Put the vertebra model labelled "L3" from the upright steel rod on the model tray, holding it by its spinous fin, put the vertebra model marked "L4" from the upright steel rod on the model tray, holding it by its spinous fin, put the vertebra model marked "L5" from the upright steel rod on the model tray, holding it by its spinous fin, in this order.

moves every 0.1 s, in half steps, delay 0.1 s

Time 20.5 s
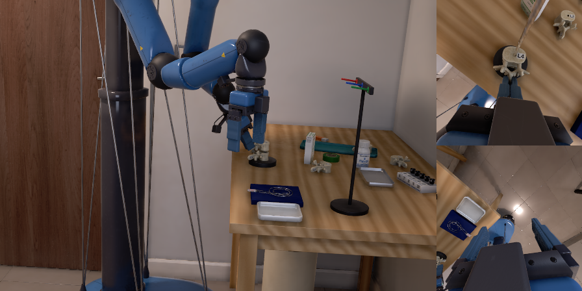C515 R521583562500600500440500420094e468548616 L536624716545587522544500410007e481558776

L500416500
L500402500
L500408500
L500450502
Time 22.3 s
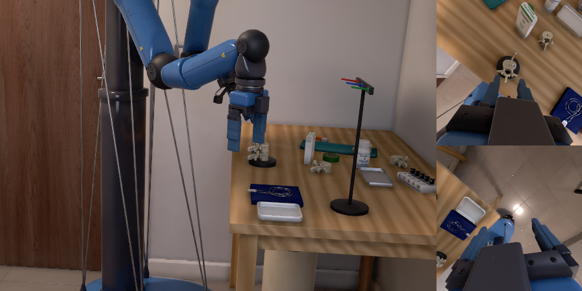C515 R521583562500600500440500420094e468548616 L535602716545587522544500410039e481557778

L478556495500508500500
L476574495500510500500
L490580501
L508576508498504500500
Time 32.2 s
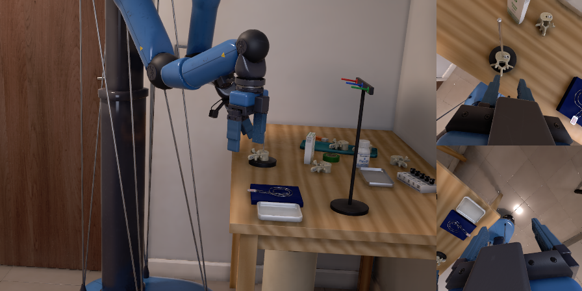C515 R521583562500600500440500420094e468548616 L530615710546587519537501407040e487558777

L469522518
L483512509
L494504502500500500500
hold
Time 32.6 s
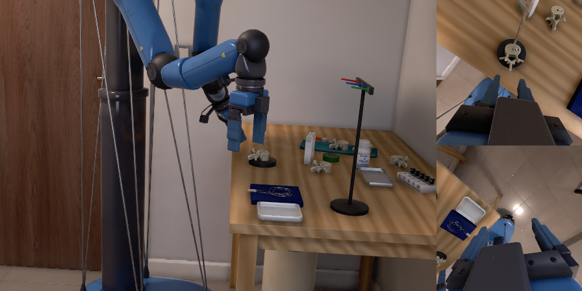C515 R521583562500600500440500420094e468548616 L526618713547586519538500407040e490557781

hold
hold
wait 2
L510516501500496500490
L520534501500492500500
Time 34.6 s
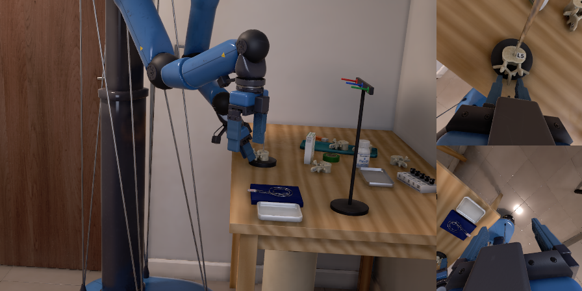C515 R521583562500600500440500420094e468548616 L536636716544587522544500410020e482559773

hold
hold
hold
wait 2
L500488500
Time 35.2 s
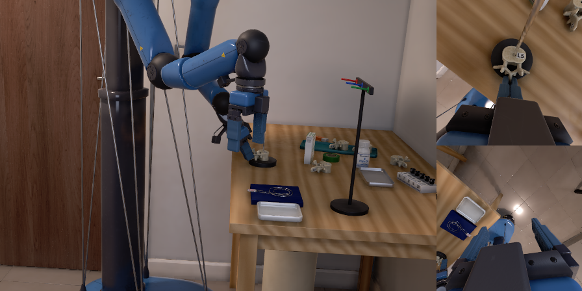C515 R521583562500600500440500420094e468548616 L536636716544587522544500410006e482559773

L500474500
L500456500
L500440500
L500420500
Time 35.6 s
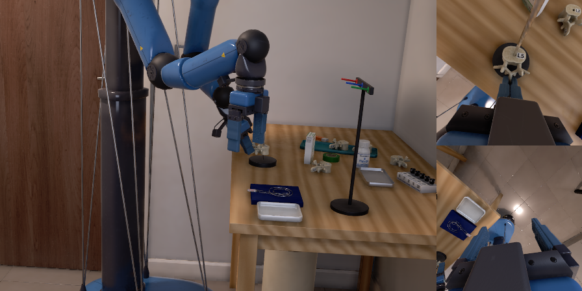C515 R521583562500600500440500420094e468548616 L536626716544587522544500410006e481558775

L500404500500500498500
L500396500
L500396500
L500396500
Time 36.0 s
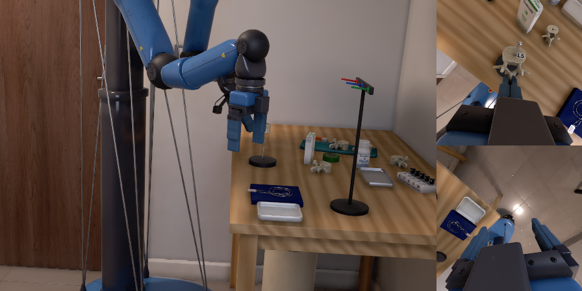C515 R521583562500600500440500420094e468548616 L536604716545587521544500410006e480557778

L506398502
L532420510502506504500
L559446517504512508500
L577474524506516508500
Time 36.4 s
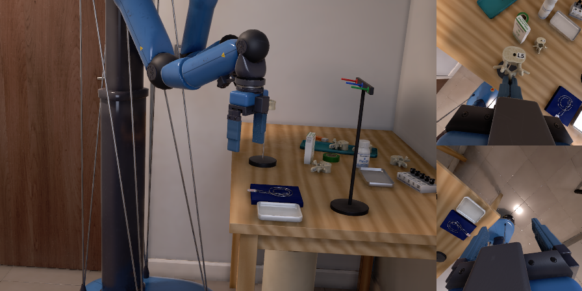C515 R521583562500600500440500420094e468548616 L542587718542588520539502408006e476559770

L585494529503518510500
L590504533501520510500
L594510539499522510500
L594514545498524508500
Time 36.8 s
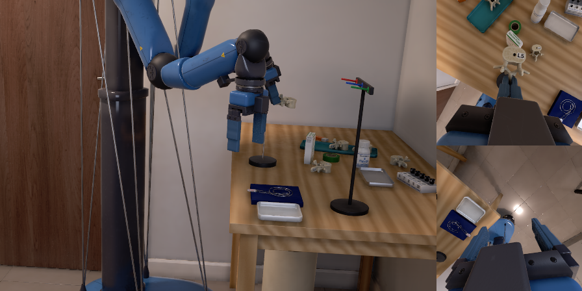C515 R521583562500600500440500420094e468548616 L561587725537592515524506403006e475563752

L589518551496524506500
L585522557496524504500
L581526561494522502500
L574532566494522500500
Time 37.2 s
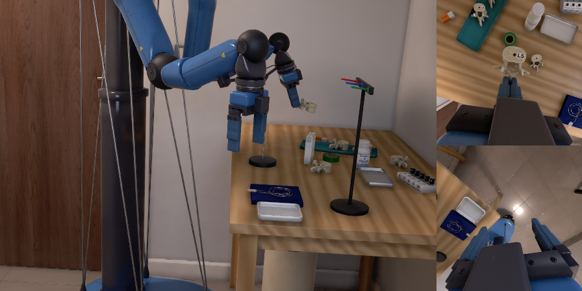C515 R521583562500600500440500420094e468548616 L580592737535594504506502400006e485565742

L568534572494522498500
L560538575494520496500
L552540581494520494500
L541544584495518490500
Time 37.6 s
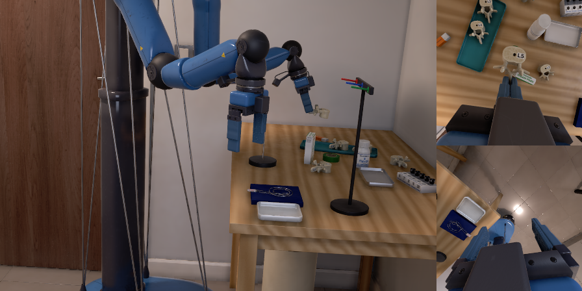C515 R521583562500600500440500420094e468548616 L594600753537593493490497401006e496566741

L533546588497516490500
L523546591499514488500
L515546593501512488500
L507546587503510488500
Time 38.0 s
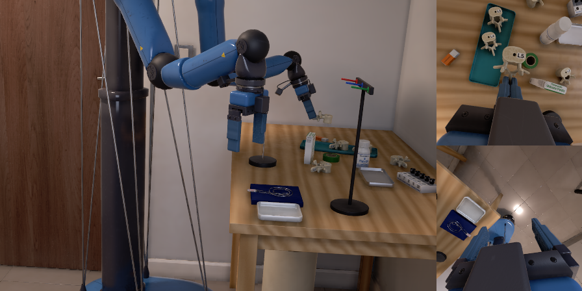C515 R521583562500600500440500420094e468548616 L599610773543589487478496403006e503565745

L502542578503510490500
L497534560502506492500
L496522540502502494500
L495512520
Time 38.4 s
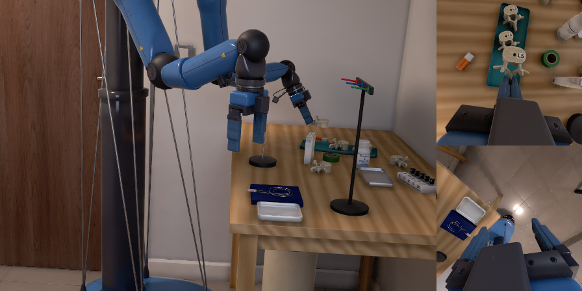C515 R521583562500600500440500420094e468548616 L599618786548587486473499404006e505565749

hold
hold
L500498500500502500500
hold
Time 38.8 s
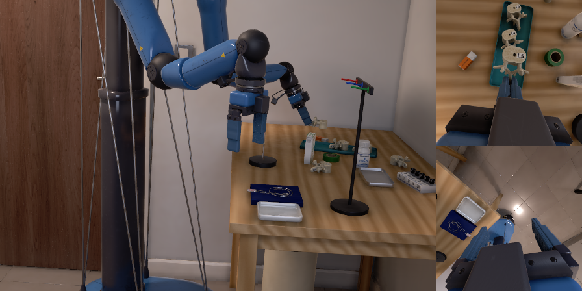C515 R521583562500600500440500420094e468548616 L599618787548587486472499404006e506565749

hold
hold
L500518500
L502540500
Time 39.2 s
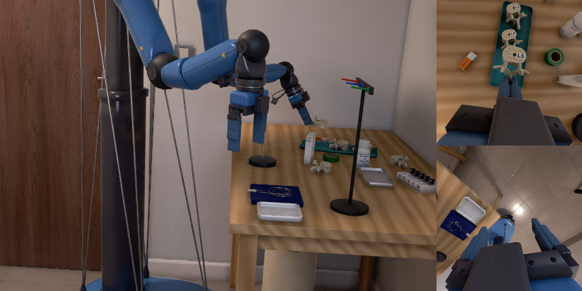C515 R521583562500600500440500420094e468548616 L599620787548587485472499404006e506565749

L502560500500498498500
L502570500
L500562500
L498546500502500500500
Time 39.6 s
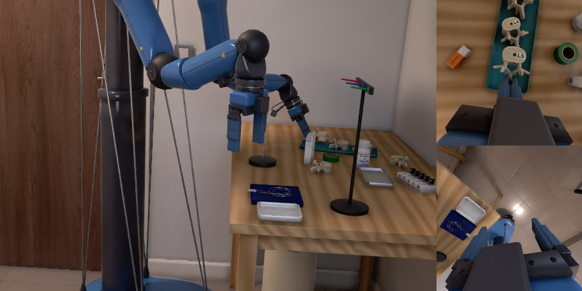C515 R521583562500600500440500420094e468548616 L599634787548586486473499404006e508564750

L498530500
L500516500500500500517
L500506500
hold
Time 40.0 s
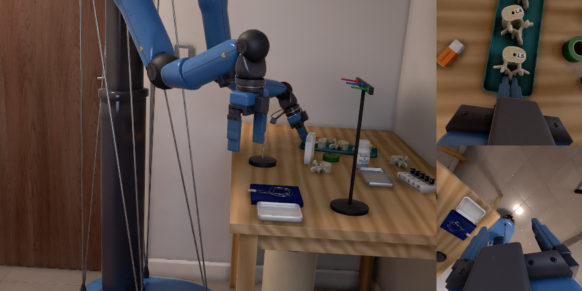C515 R521583562500600500440500420094e468548616 L599639787548586486473500404006e509564751

hold
hold
hold
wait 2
L496480500
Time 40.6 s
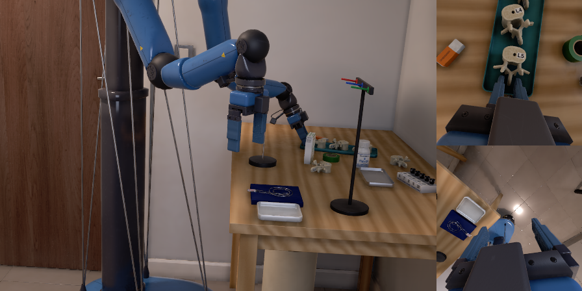C515 R521583562500600500440500420094e468548616 L599639787548586486473500404023e509564751

L494456502
L490430503
L486412503500500500517
L486406503
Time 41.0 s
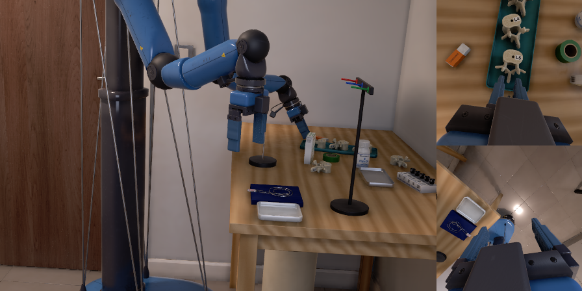C515 R521583562500600500440500420094e468548616 L597627788548586486473500404023e505565748

L488412503
L492434504
L496458504
L498480502
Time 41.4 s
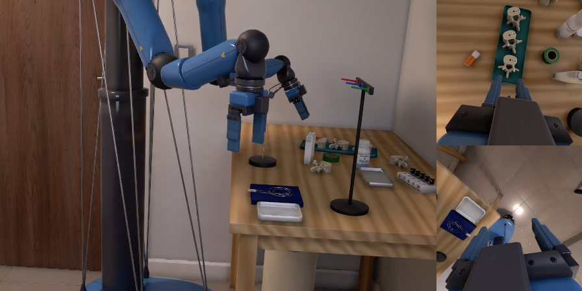C515 R521583562500600500440500420094e468548616 L595610788548586486473500404040e503565748

hold
hold
hold
hold
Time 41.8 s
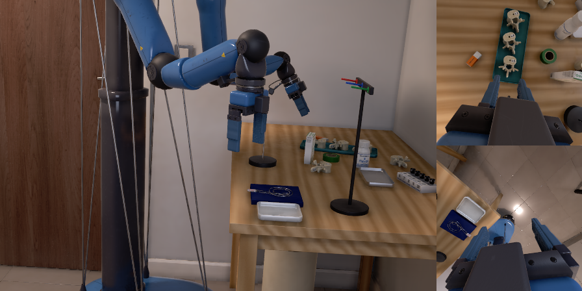C515 R521583562500600500440500420094e468548616 L595609788548586486473500404040e503565748

hold
hold
hold
hold
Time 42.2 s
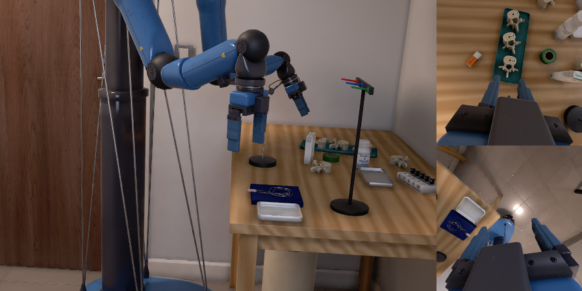C515 R521583562500600500440500420094e468548616 L595609788548586486473500404040e503565748

hold
hold
hold
hold
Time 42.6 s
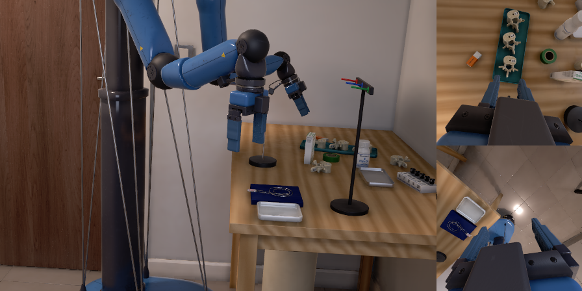C515 R521583562500600500440500420094e468548616 L595609788548586486473500404040e503565748

done
